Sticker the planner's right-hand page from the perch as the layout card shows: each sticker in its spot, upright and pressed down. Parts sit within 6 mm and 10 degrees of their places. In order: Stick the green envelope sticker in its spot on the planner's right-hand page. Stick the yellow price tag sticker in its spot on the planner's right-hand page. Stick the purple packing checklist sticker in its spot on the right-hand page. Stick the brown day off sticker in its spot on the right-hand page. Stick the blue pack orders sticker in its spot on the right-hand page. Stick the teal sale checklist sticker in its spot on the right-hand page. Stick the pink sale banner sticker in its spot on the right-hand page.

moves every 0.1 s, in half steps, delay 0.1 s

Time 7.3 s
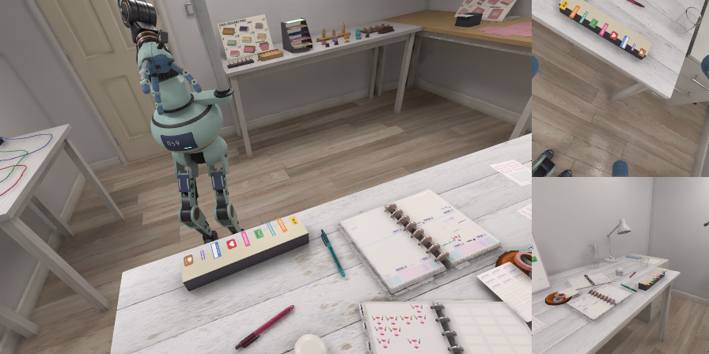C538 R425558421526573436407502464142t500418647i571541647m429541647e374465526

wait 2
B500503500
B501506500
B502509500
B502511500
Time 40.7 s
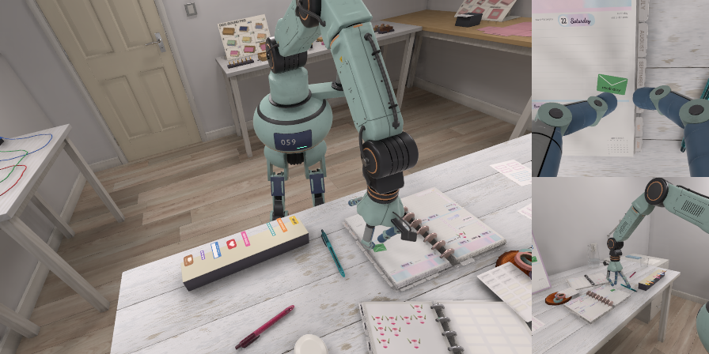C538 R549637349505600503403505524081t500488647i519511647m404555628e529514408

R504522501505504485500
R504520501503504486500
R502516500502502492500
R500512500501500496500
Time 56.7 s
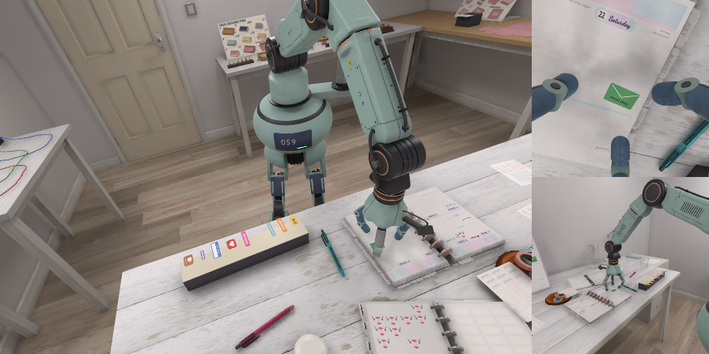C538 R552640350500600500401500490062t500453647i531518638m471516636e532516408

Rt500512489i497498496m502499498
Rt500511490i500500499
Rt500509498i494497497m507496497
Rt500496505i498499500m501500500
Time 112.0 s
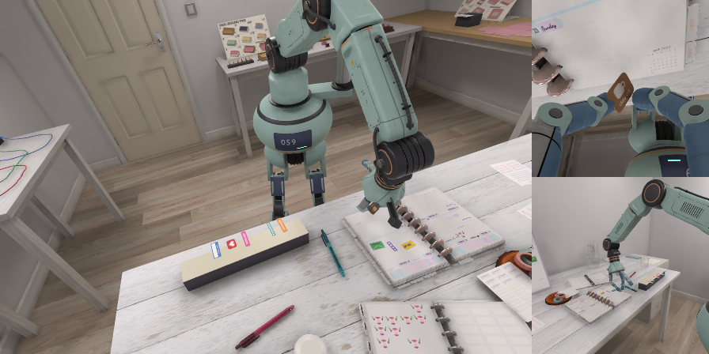C538 R555632374503590544414480547081t500488647i518510647m402556627e532517408

hold
hold
hold
Rt500488499
Rt500484501
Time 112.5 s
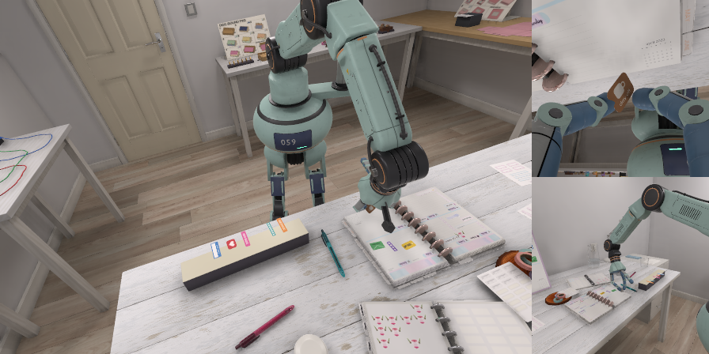C538 R553632375505587550415477547081t500488647i518510647m402556627e531520406

Rt500481502
Rt500478502
Rt500478501
Rt500479499
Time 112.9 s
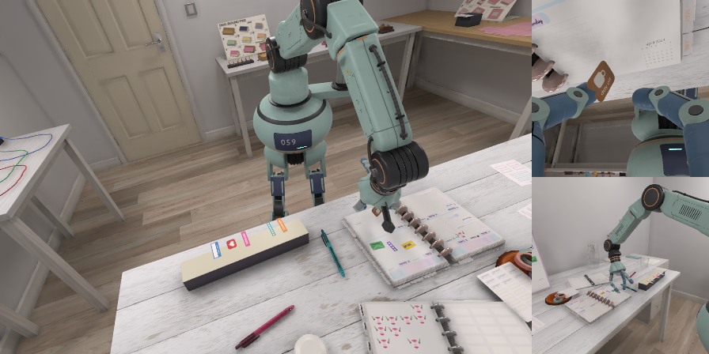C538 R553632375505587550415477547096t500466649i518510647m402556627e531520406

Rt500482498
hold
hold
hold
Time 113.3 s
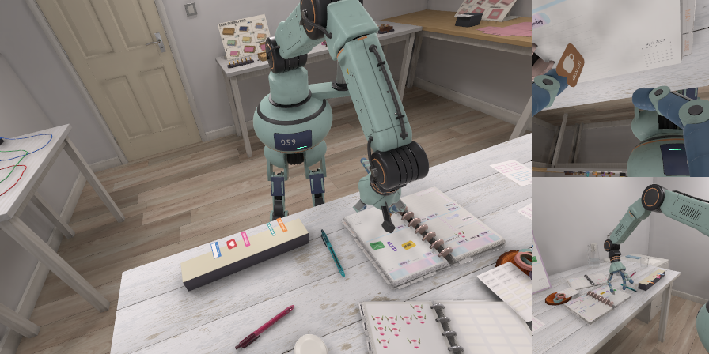C538 R553632375505587550415477547112t500442647i518510647m402556627e531520406

hold
R500510500500502500500
R500520500
R500522500500502500500
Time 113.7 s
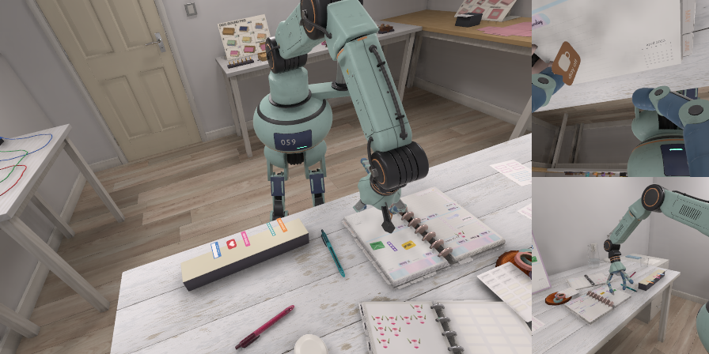C538 R553633375505587550415477548113t500440647i518510647m402556627e531520406

R500516500
R500512500
R500510500
Rt500500499
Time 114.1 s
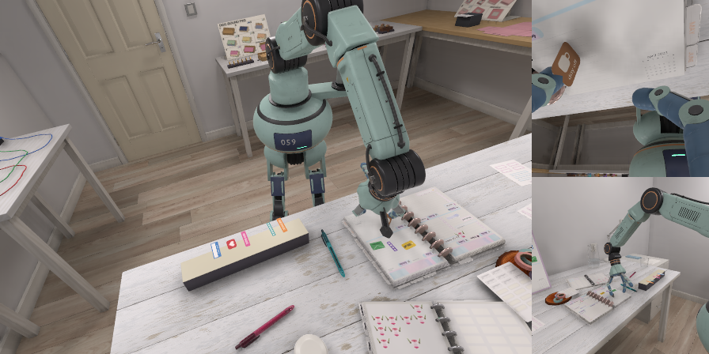C538 R553636375505587550416477549113t500440647i518510647m402556627e531523405

hold
hold
hold
R498504500t500500501
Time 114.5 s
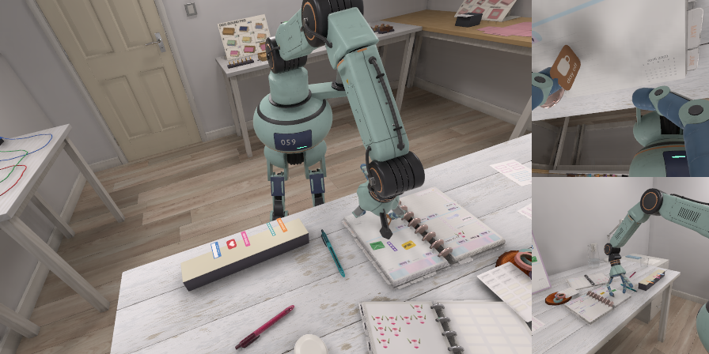C538 R553637375505587550416477549113t500440646i518510647m402556627e531524405

R498506500
R498508500
R500508500
R500506500
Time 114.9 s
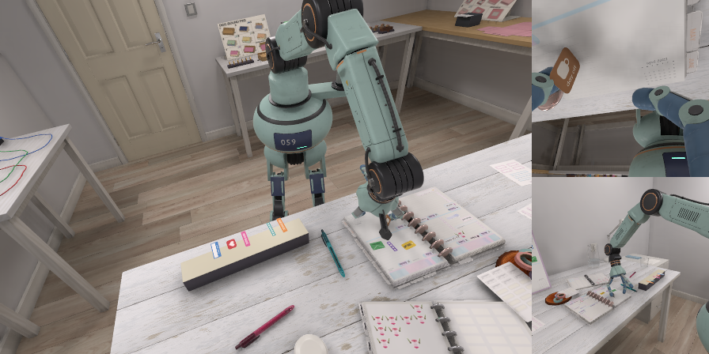C538 R553638375505587550416477549113t500440647i518510647m402556627e531524404

hold
Rt500500499
Rt500502498
R500498500t500504498
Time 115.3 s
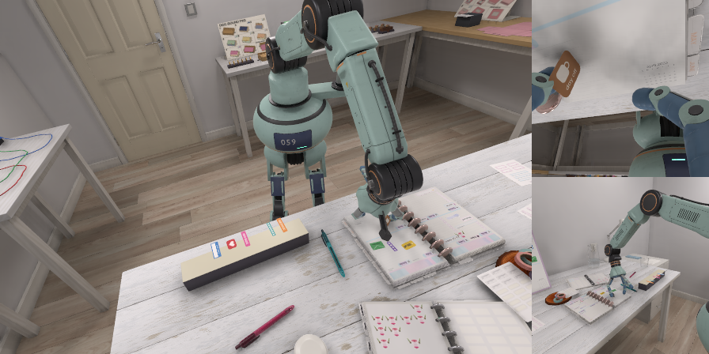C538 R553639375505587549416477549113t500441647i518510647m402556627e531525404

R502492500t500501500
R502484502t500498501
R502484500
R502488498500500498500t500498501
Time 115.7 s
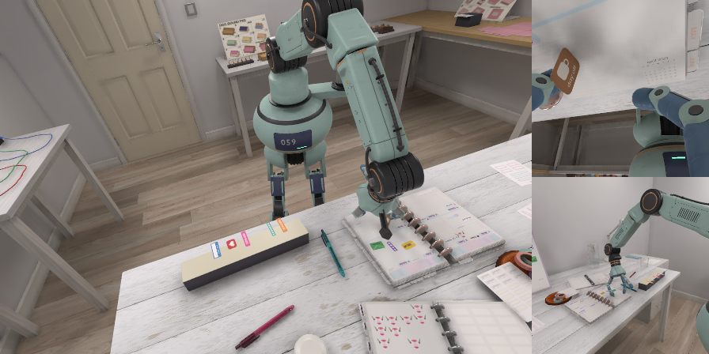C538 R553637375505587550416477549112t500442646i518510647m402556627e531523405

R500494498501498494500
R498498500501496494500
R496502499503496495500
R497502497503496495500
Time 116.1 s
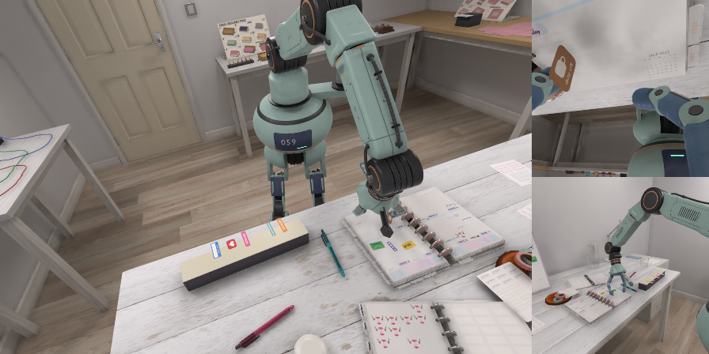C538 R553635375507586550414480547113t500440647i518510647m402556627e530522405

R498502498501498496500
hold
R500506500
R500512500
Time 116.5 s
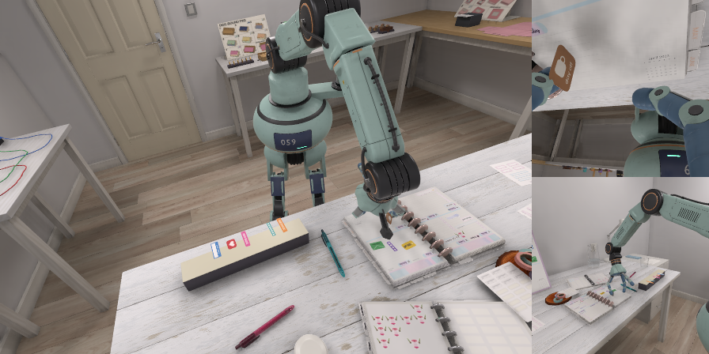C538 R553636374509585551413481546113t500440647i518510647m402556627e529524404

R500514500
R500514500
R498514500
R498512500
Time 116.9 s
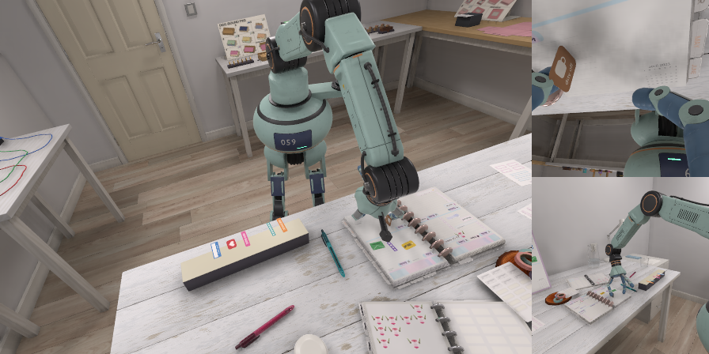C538 R553639374509585551413481546113t500440647i518510647m402556627e530526403

hold
R500502500
hold
hold
